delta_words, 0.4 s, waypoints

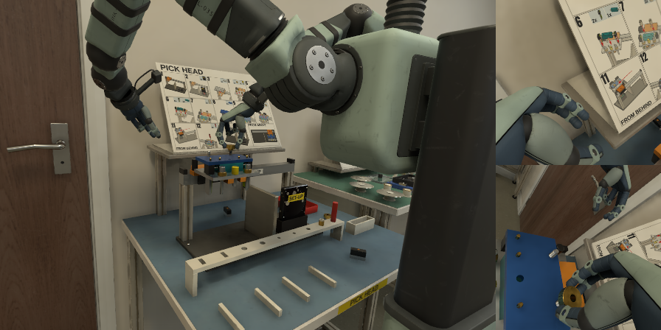R -40 108 769, 1 100 -7, -98 2 20, 21, tips 12 22 104, 20 55 105, 6 57 105, -9 37 47. L -246 89 770, 51 82 26, 47 -1 -88, 30, tips 12 -18 104, 20 -61 105, 6 -61 105, -9 -34 55. Base. Camera 401, 1 21 98, 100 -5 0

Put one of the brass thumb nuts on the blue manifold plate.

R down 6 near 1 close 15t501509498i499496499m500496498r500500500 L right 0 open 1t500500500i500500500m500500500r500500500 B500500500
